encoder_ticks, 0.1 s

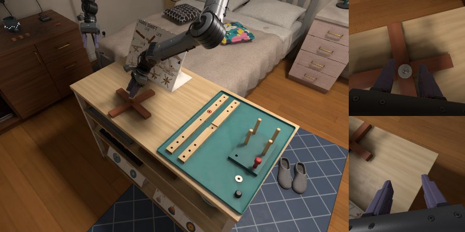R joints 38 88 -85 117 -11 -6 -115, 386 -363 186, 49 37 -79, 60 -80 0, 56. L joints 63 25 -117 97 -17 -45 -74, 444 17 86, 48 -27 -83, -49 -87 0, 44. Torso joints 589. Base. Camera 948 739 825, -52 -44 -74, -64 76 0
2483,3053,1083,3378,1924,1976,735,56,2767,2329,722,3152,1856,1537,1210,44,589,0,0,2048

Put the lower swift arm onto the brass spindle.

2482,3053,1083,3378,1925,1975,734,56,2790,2384,727,3247,1828,1500,1223,44,589,0,0,2048
